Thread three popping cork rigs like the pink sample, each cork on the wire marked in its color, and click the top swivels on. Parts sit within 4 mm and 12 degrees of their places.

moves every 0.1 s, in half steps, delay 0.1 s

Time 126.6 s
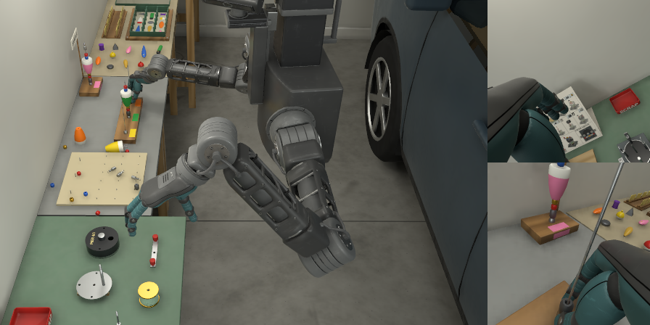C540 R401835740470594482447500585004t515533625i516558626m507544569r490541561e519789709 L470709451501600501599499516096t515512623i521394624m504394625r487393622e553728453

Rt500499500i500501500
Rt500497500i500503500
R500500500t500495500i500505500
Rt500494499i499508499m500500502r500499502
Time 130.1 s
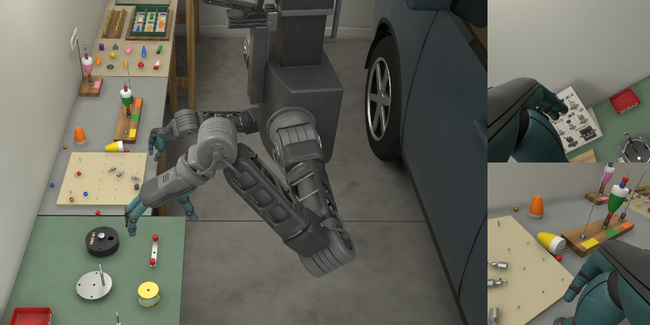C540 R436828642471594482447500585011t515528624i515565626m507544574r490540566e541805676 L470709451501600501599499516096t515512623i521394624m504394625r487393622e553728453

R527512391e458508481
R520518409e456508484
R512520431e471508477
R504522458
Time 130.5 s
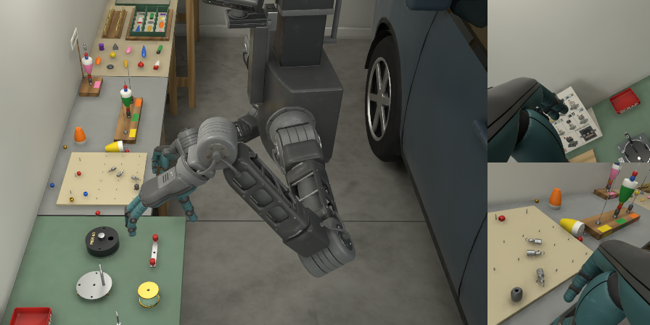C540 R441831621471594482447500585011t515528624i515565626m507544574r490540566e533807672 L470709451501600501599499516096t515512623i521394624m504394625r487393622e553728453

R500520478
R499512492
hold
R500500500
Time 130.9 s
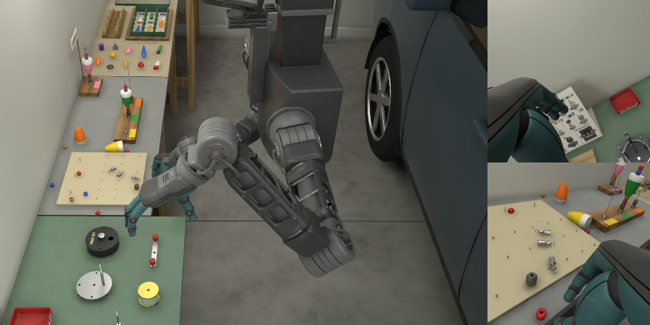C540 R441834617471594482447500585011t515528624i515565626m507544574r490540566e531807669 L470709452501600501599499516096t515512623i521394624m504394625r487393622e553728453

hold
R498500500
R493506495
R486512490
R477520484
R472526483
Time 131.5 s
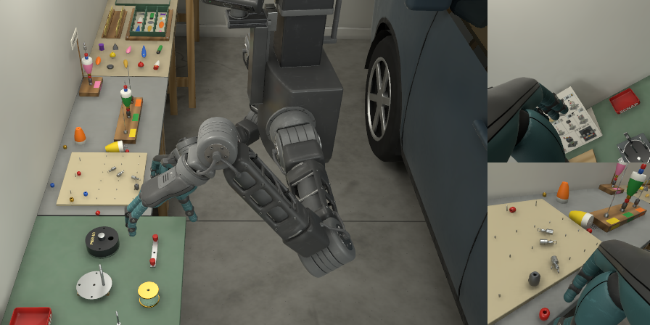C540 R440835616471594482447500585011t515528624i515565626m507544574r490540566e530808667 L470709452501600501599499516096t515512623i521394624m504394625r487393622e553728453

R479526488502500500500e477500494
R491522494e477498508
R496516499e483498515
R498510500e486498513
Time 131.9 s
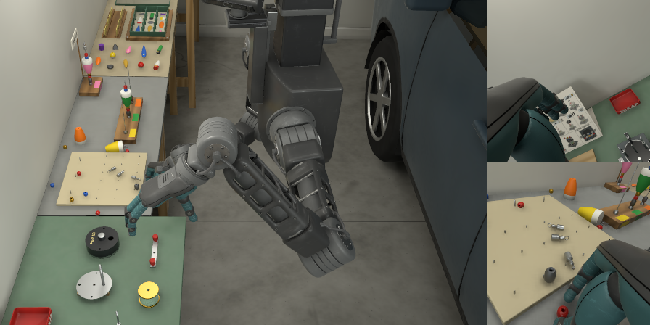C540 R436840613471594483447499585011t515528624i515565626m507544574r490540566e526808666 L470709451500600501599499516096t515512623i521394624m504394625r487393622e553728453

R500504500e492500510
hold
hold
hold
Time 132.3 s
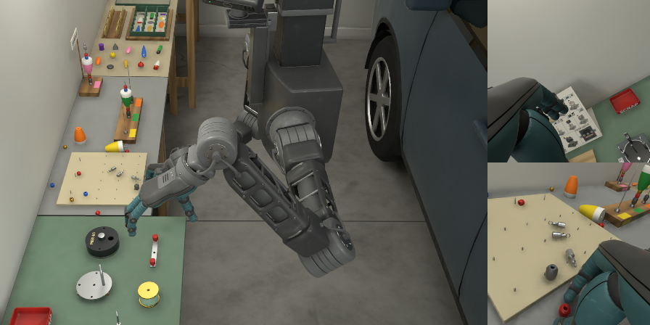C540 R435842613471594483447499585011t515528624i515565626m507544574r490540566e524808668 L470709452501600501599499516096t515512623i521394624m504394625r487393622e553728453

Rt500505500i500494500
R500502500
Rt500505500i501493500
Rt500505500i501493500
Rt500505500i501494500
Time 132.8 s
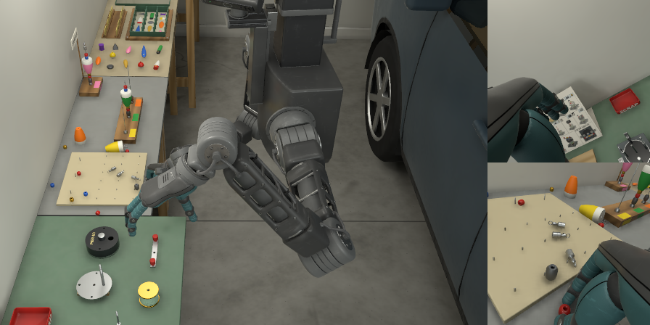C540 R435842613471594482447500585005t515532625i516559626m507544574r490540566e524808668 L470709452501600501599499516096t515512623i521394624m504394625r487393622e553728453

Rt500503499i500496499
Rt501504498i501496498m500500498r500500498
Rm500500497r500500497
Rm500500497
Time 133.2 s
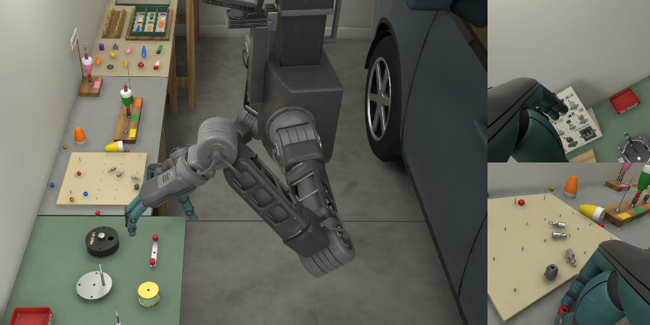C540 R435842613471594482447500585003t515532625i516557626m507544574r490540565e524808668 L470709452501600501599499516096t515512623i521394624m504394625r487393622e553728453

Ri500497499m500500497r500501498
hold
hold
R499494504
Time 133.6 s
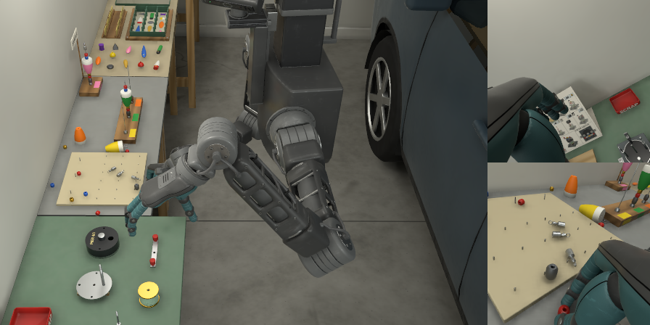C540 R435842613471594482447500585003t515532624i516557626m507544570r490541562e524808668 L470709452501600501599499516096t515512623i521394624m504394625r487393622e553728453

R496486509
R492474522
R487466537
R483460564
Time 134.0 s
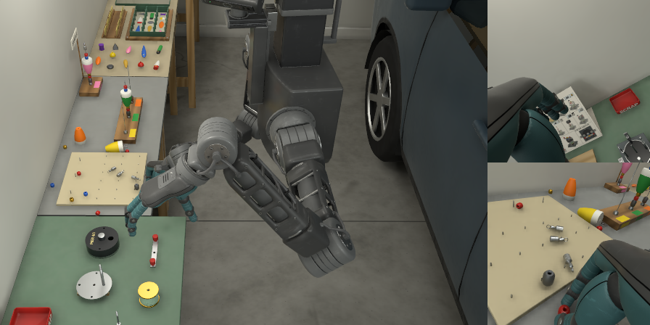C540 R435839615471594483447500585003t515532624i516557626m507544570r490541562e524807669 L470709451501600501599499516096t515512623i521394624m504394625r487393622e553728453

R480456587e501486559
R478458602e503482569
R479464606e507480570
R481466605e510478567
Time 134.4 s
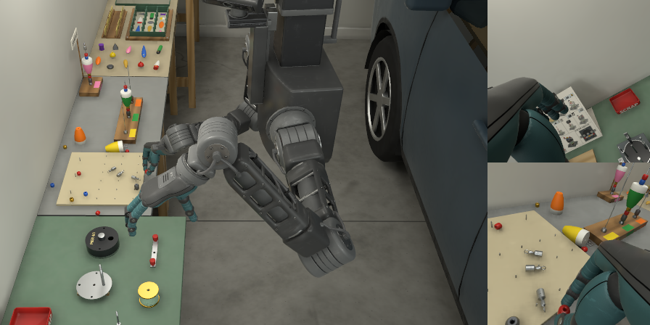C540 R430830632471594482447500585003t515532624i516557626m507544570r490541562e524805680 L470709452500600501599499516096t515512623i521394624m504394625r487393622e553728453

R483464605e512474565
R483462605e512470563
R483462605e513470559
R483460605e515468556
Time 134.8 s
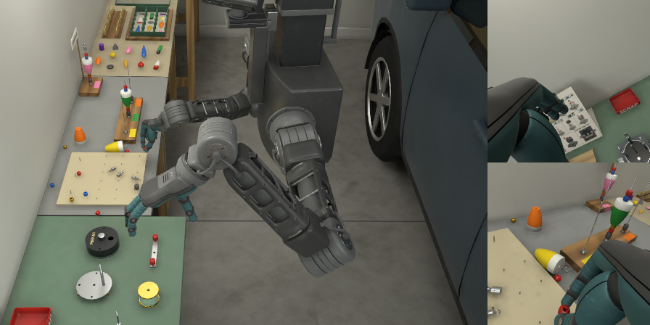C540 R427823653471594482447500585003t515532624i516557626m507544570r490541562e526800693 L470709452500600501599499516096t515512623i521394624m504394625r487393622e553728453

R485460605e514468552
R487458604e513466548
R487456604e512468543
R484456603e511470537
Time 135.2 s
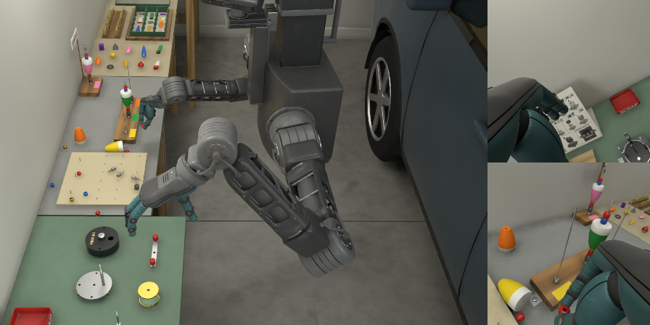C540 R423815675471594482447500585003t515532624i516557626m507544570r490541562e529793705 L470709452500600501599499516096t515512623i521394624m504394625r487393622e553728453

R484458603e508472533
R487458604e507472529
R485458605e503474526
R485460605e498476525
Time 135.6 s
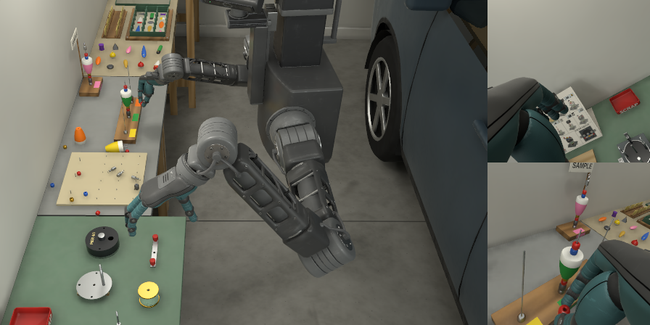C540 R420805697471594482447500585003t515532624i516557626m507544570r490541562e531787712 L470709452500600501599499516096t515512623i521394624m504394625r487393622e553728453

R483462605e494478523
R483464605e490478522
R481466605e484476521
R477468606e478476522
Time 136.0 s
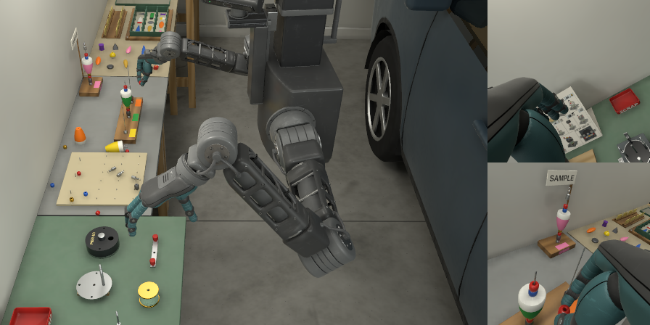C540 R416797719472594482447500585003t515532624i516557626m507544570r490541562e530782717 L470709452500600501599499516096t515512623i521394624m504394625r487393622e553728453

R474470602e472474524
R470476581e469474522
R469482554
R473490527
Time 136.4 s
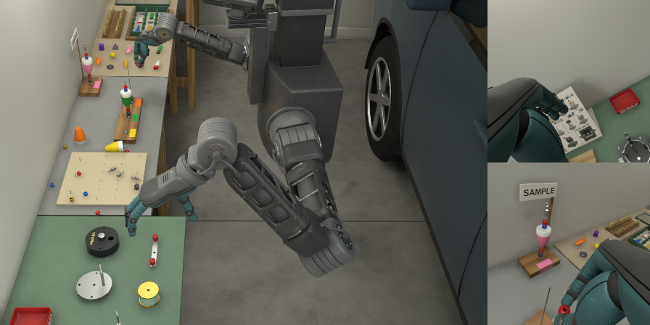C540 R411791739472594482447500585003t515532624i516557626m507544570r490541562e525777722 L470709452501600501599499516096t515512623i521394624m504394625r487393622e553728453

R479496508
R487500498
hold
hold
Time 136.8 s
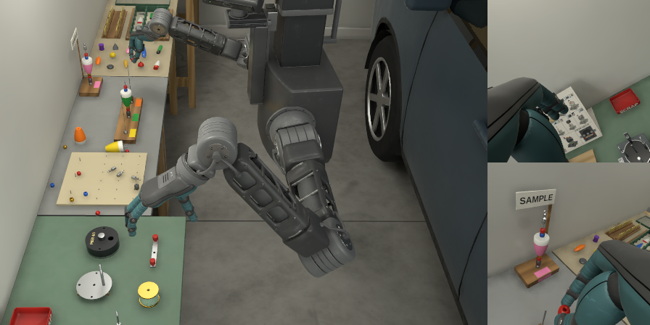C540 R406790742472594482447500585003t515532624i516557626m507544570r490541562e520774723 L470709452501600501599499516096t515512623i521394624m504394625r487393622e553728453

hold
R493502497
R485502495
R476508490
R473514489
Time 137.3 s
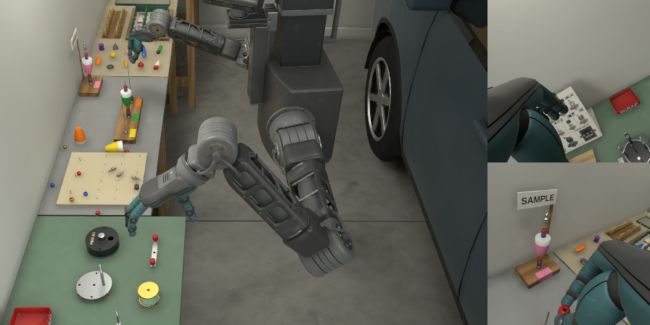C540 R405790742472594483447500585003t515532624i516557626m507544570r490541562e519774723 L470709452501600501599499516096t515512623i521394624m504394625r487393622e553728453

R482516493
R493512497
R500510500
R500512500
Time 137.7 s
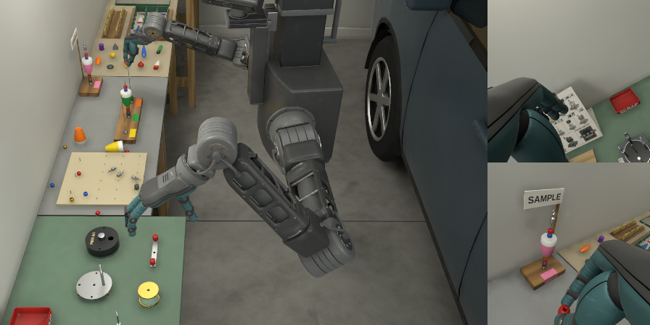C540 R401793740471594483447500585003t515532624i516557626m507544570r490541562e516774723 L470709452501600501599499516096t515512623i521394624m504394625r487393622e553728453

R500516500
R500516500
hold
hold
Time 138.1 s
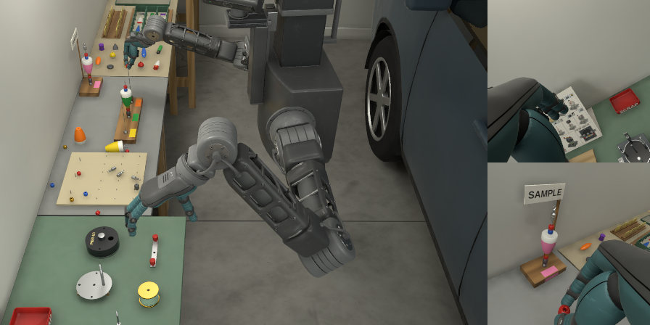C540 R401796740471594483447500585003t515532624i516557626m507544570r490541562e517775722 L470709452501600501599499516096t515512623i521394624m504394625r487393622e553728453

hold
R500514500
R500534500
R500566500e510514490
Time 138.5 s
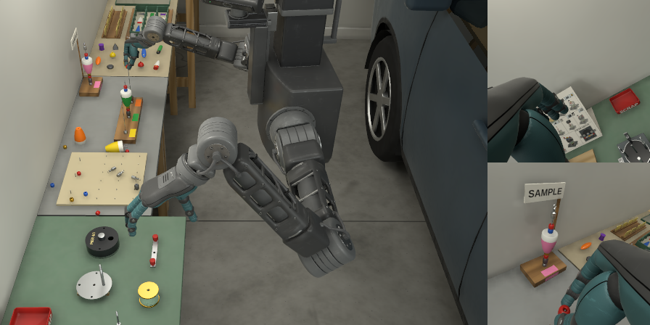C540 R401797740471594483447499585003t515532624i516557626m507544570r490541562e517775722 L470709452501600501599499516096t515512623i521394624m504394625r487393622e553728453

R500592500e511520484
R500608500e510528478
R500606498e506528477
R500586498
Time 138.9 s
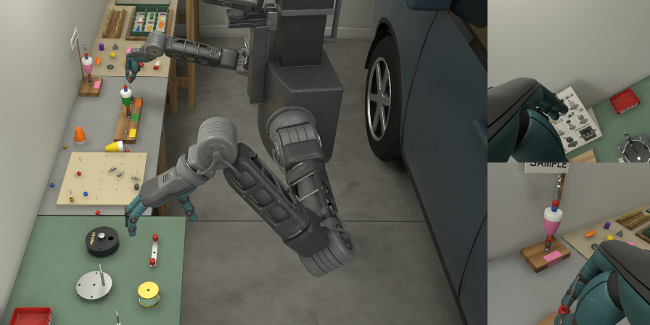C540 R401814740472594482447500585003t515532624i516557626m507544570r490541562e519779719 L470709452501600501599499516096t515512623i521394624m504394625r487393622e553728453

R502562500
R500538502
R500524500
hold
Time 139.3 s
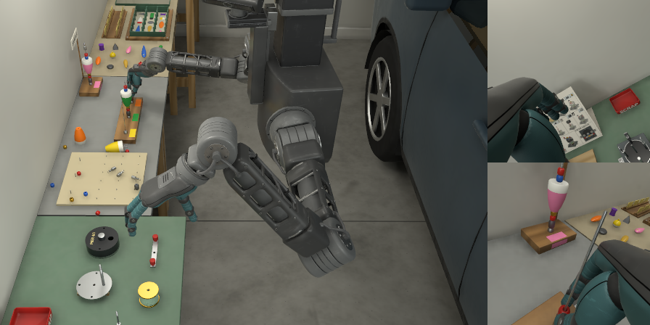C540 R401828740472594482447500585003t515532624i516557626m507544570r490541562e519783715 L470709452501600501599499516096t515512623i521394624m504394625r487393622e553728453

hold
hold
hold
Rt500503499
